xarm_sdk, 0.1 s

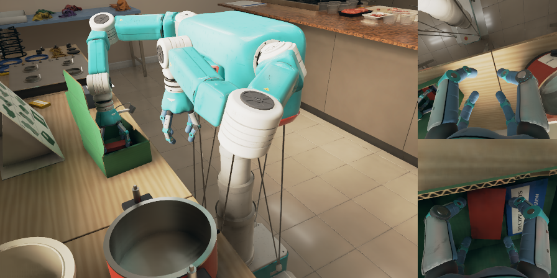R 412 -156 28, 0 14 -99, 73 68 9, 96, tips 0 -55 123, 55 0 123, 0 55 123, -55 0 123. L 294 198 197, 2 -2 -100, -49 87 -3, 50, tips 0 32 123, 32 0 123, 0 -32 123, -32 0 123. Base. Camera 563 896 607, -39 -77 -50, -88 47 -4
right.set_servo_cartesian([412.0, -155.8, 27.7, 174.8, -6.0, 133.3])
right.set_gripper_position(650)
right.move_thumb(0.0, -54.7, 123.3)
right.move_index(55.0, 0.0, 123.2)
right.move_middle(0.0, 55.1, 123.1)
right.move_ring(-54.8, 0.0, 123.1)
left.set_servo_cartesian([293.7, 198.1, 196.9, -178.3, 0.1, -150.6])
left.set_gripper_position(339)
left.move_thumb(0.0, 31.9, 123.2)
left.move_index(31.9, 0.0, 122.9)
left.move_middle(0.0, -31.7, 123.0)
left.move_ring(-31.6, 0.0, 123.0)
base.move(0.0, 0.0, 0.0)

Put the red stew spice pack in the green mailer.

right.set_servo_cartesian([411.9, -155.8, 21.0, 174.7, -5.9, 133.2])
right.set_gripper_position(652)
right.move_thumb(0.0, -54.9, 123.3)
right.move_index(54.9, 0.0, 123.2)
right.move_middle(0.0, 55.4, 123.1)
right.move_ring(-54.9, 0.0, 123.0)
left.set_servo_cartesian([293.5, 197.2, 197.2, -178.4, 0.1, -150.6])
left.set_gripper_position(343)
left.move_thumb(0.0, 32.0, 123.2)
left.move_index(32.4, 0.0, 123.5)
left.move_middle(0.0, -31.8, 123.0)
left.move_ring(-31.7, 0.0, 122.9)
